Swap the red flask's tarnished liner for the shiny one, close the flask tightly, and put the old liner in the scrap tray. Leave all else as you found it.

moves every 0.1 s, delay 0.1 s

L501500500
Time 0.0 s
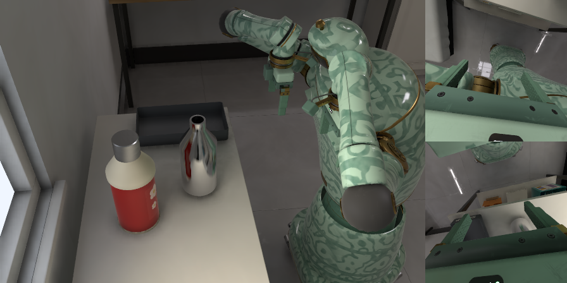C541 R549683502500600500512500401110e518650564 L573670436500600501487499599110e571645370

R501497500 L501497500
R502491500e508485505 L502492500e495496503
R503484501500500501500e514473509 L503484501500500501500e495491504
R503477501e517468510 L504478501e500484504
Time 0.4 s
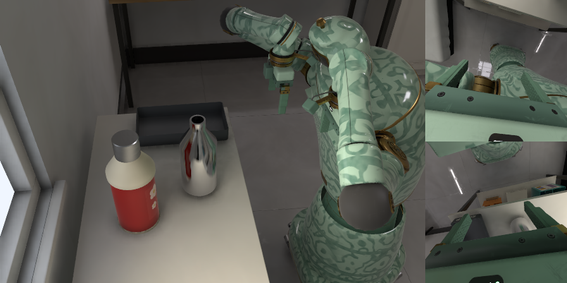C541 R550678502499600500512500401110e521644566 L574665437499600501487499599110e570643371

R502473501e517468509 L502473501e505480503
R501473500e516468508 L500473500e508478503
R501477500e514473507 L501477500e509479501
R501477500e513474506 L501478500e510478501
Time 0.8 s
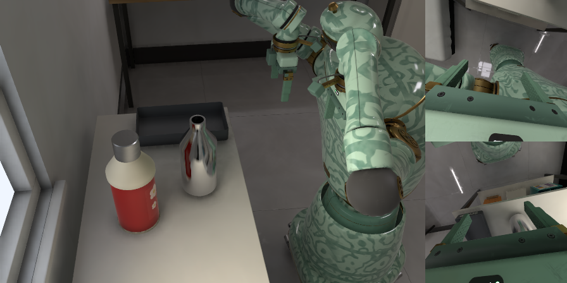C541 R550667502499600500512500401110e527631569 L574655437499600501487499599110e573635372

R500476500e513473506 L501476500e512476501
R501477500e513474505 L500477500e512477500
R500480500e511476505 L500479500e511479500
R500480500e511477504 L500480500e510479500
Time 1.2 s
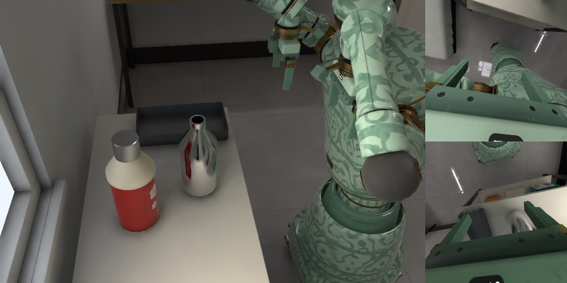C541 R550658501500600500512500401110e533620571 L574645437499600501487499599110e577625372

R500479500e511476504 L500479500e510478501
R500479500e510477504 L500479500e510478500
R499481500e509478504 L499481500e510478500
R499487500500500499500e508481503 L499487500e509482499
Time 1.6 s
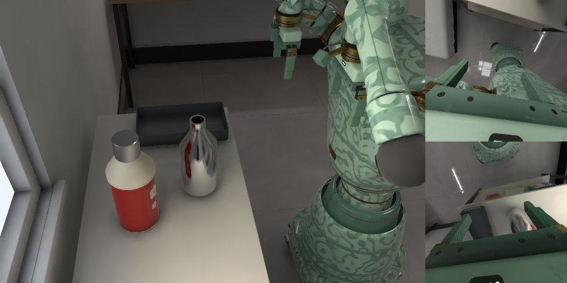C541 R549650501499600499512500401110e537610572 L574637437499600501487499599110e582616372

R499494500 L498494500500500500500e505491499
R499499500
hold
L501499500500500500500
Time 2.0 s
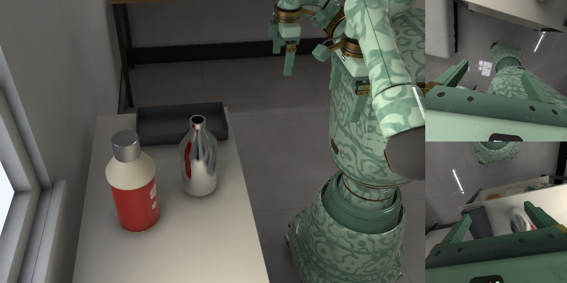C541 R549650501501600500512500401110e538608572 L573637436500600501487499599110e583614372

hold
hold
L500499500 B501500499
B505501498
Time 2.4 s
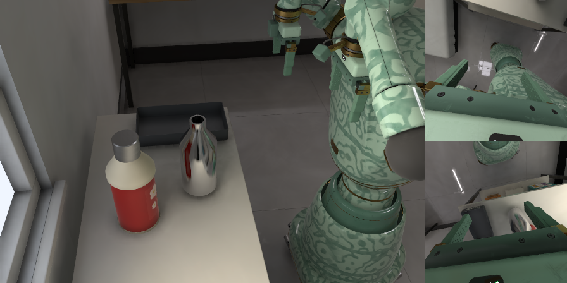C541 R549649501500600500512499401110e538608573 L573636436500600501487499599110e583614372

B509502497
B513502496
B516502494
B520503493
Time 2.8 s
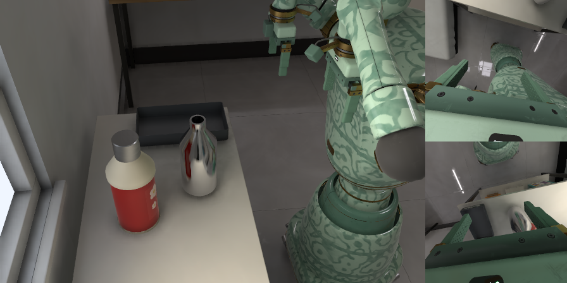C541 R544649501500600500511500401110e534608572 L568636436500600501488499599110e576614371

B522504492
B524504491
B526504490
B527504490
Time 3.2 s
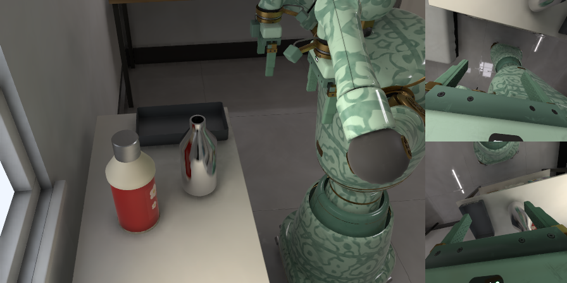C541 R533649501500600500508499400110e526608572 L555636435500600501491499600110e563614370

B527505490
B526505491
B524504491
B522503492
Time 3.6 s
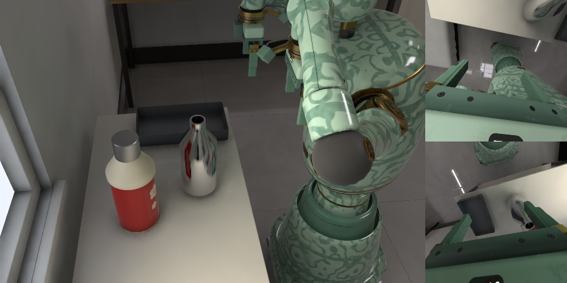C541 R523649500500600500505500400110e518608572 L543636434500600501494499600110e549614368

B520503492
B517503494
B513502495
B509502497
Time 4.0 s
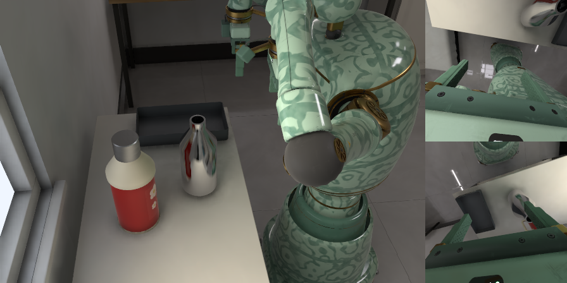C541 R517649500500600500504500400110e512608572 L536636433500600501495499600110e540614368

B505501498
hold
hold
hold
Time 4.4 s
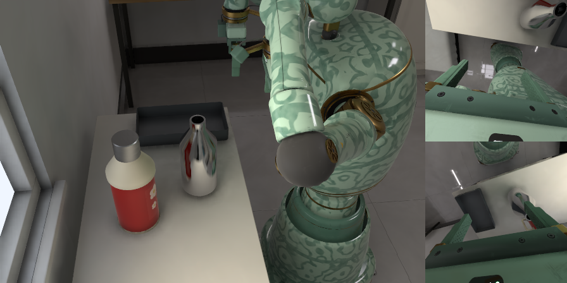C541 R516649500500600500503499400110e511608572 L535636433500600501496499600110e538614368

hold
hold
R485513494495515502460 L479506502500495500482
R470527487490530504460 L458512504500490500500
R461535484487536503460 L447515505500488500500
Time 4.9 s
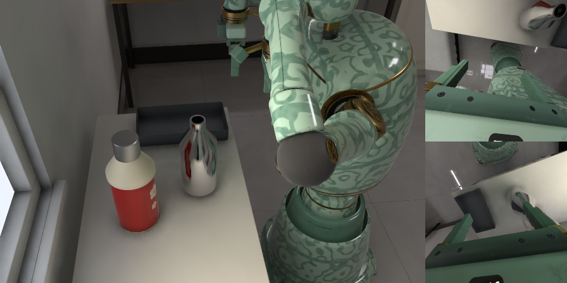C541 R510655498497600493483493402070e509612573 L526639434500600501489499599092e536615369

R461534484486537503466 L447515505499488500500
R463533484486537501500 L448514505499488501500
R463532484485537500500 L448514505500488501500
R461533483483536499500 L447515505500488501500
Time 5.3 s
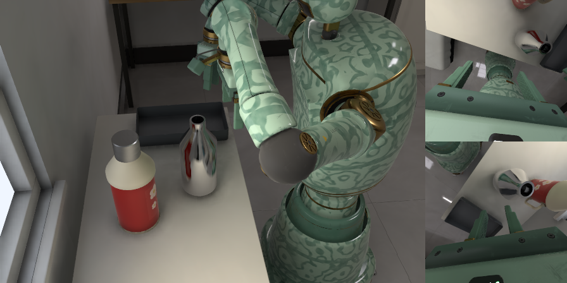C541 R494669491488597478437475427036e504627575 L504645437501600501472499596092e529617374

R461533483482536497500 L447515505500488501500
R462533484482535495500 L447515506499488501500
R462532484481534495500 L447515506499487501500
R462532484480534493500 L447515505500487501500
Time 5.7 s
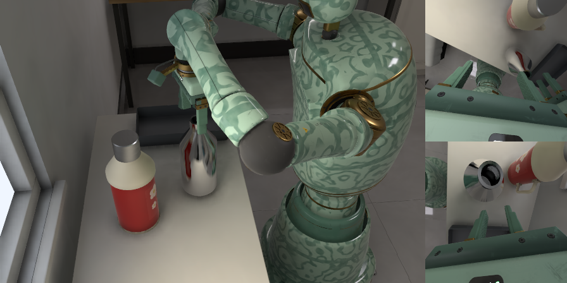C541 R479681486480591464411468467036e502644576 L485650439501600500458500591092e521619382

R462532484479533492500 L447514505500488501500e478509526
R462532484478532490500 L447514505500488502500
R462531484478531489500 L447515505499488502500
R461530484477530488500 L447514505499488501500
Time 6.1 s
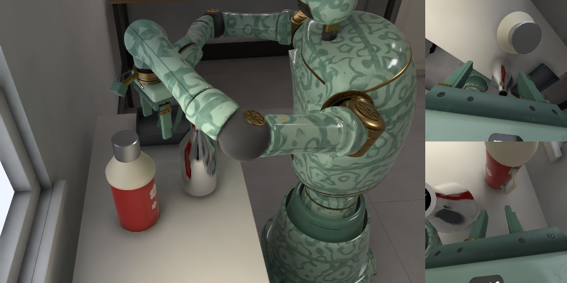C541 R463694479471582450404478520036e503663574 L463657441501600500442500581092e512622395

R464529485478528488500 L451513505500488501500
R477519491485518492500 L468508504
R492507497 L487503502500497502500
R500499499
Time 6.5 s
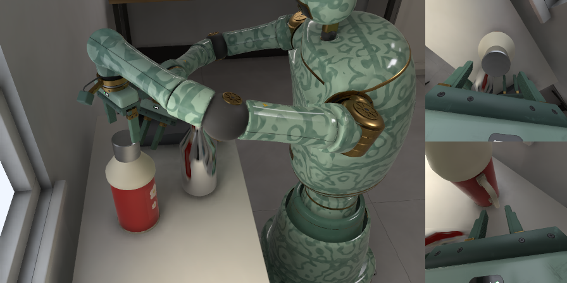C541 R451704475465573441414500551036e505675571 L446661443501600500432500573092e507623407

hold
hold
hold
R497507493 L502510499
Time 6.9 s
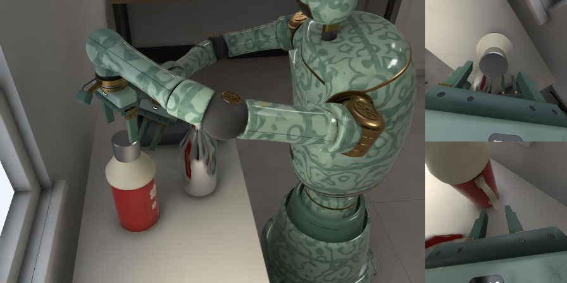C541 R451704475464572441414500551036e505676571 L446661443500600500432500573092e507623407

R494514487 L503521498
R492518484 L502527497500500499500
R492517485 L502526498
R493516485 L502524500
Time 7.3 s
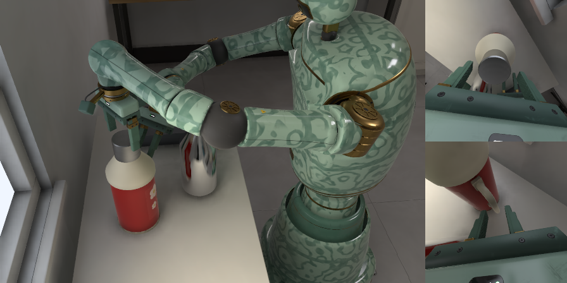C541 R448710470465572441414500551036e505678564 L447670442500600500432500573092e507629403

R493514487 L501522500
R496508492 L501514499
R499503497
hold
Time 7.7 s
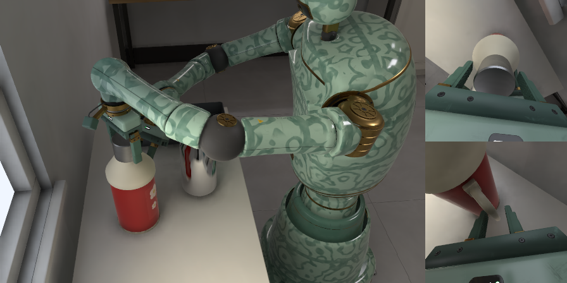C541 R446715465465572441414500551036e504680559 L447678442501600500431500573092e506633402

L501499501
hold
hold
R500499501500501500464 L501499500500500500460
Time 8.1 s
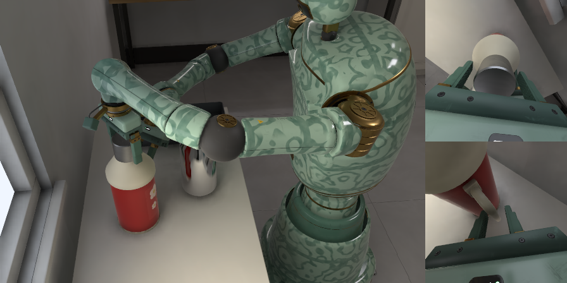C541 R446715465464572441414500551036e505680559 L447678442500600500431500573092e506633402

L501499500500500500460
L501499500500500500460
L501499500500500500490
R501499500 L501494500500500500490
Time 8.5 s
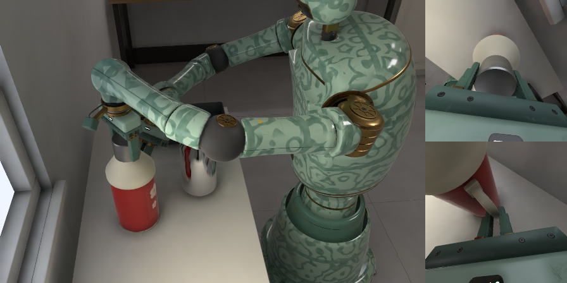C541 R446715465464572441415500552013e505680559 L447678442501600500432500573067e506633402

L501486500500500500490
L500473500
L500466500e501484509
L506465496e505482501
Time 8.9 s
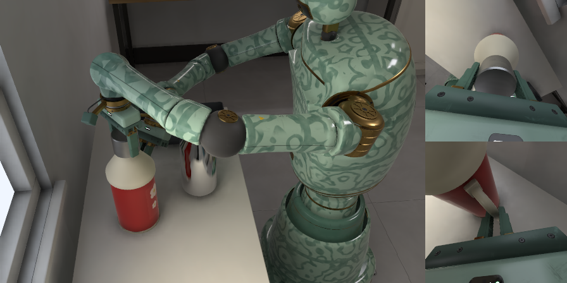C541 R446715465464572441415500552013e505680559 L447669442501600500432500573067e507628404

L516471489e511484485
L527487481500499500500e514495468
L535507475
L537523470
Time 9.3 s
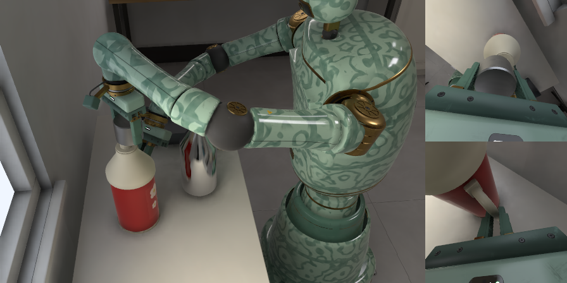C541 R446715465464572441415500552013e505680559 L454662437500600500431500572067e512626392

L535530467500499499500
L527532464
L517533460500499499500
L507534457
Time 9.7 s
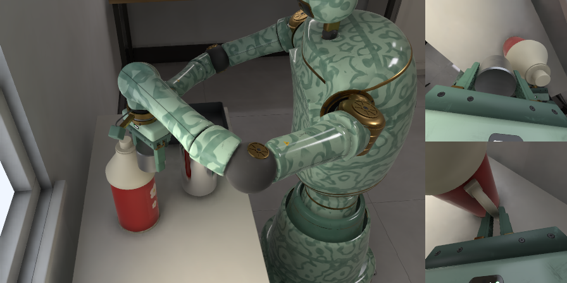C541 R446715465464572441415500552013e505680559 L466674422500600500430500572067e522634375

L498534456
L492535460500499500500
L490539465
L492545472
